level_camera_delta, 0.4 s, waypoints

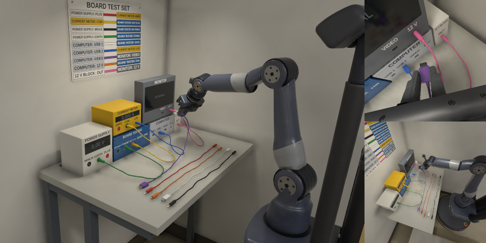R 24 417 1368, -35 75 56, 85 0 53, 19. Base. Camera 569, 2 32 95, 100 -6 0

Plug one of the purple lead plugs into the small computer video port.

R477584520500450500481 B500500500
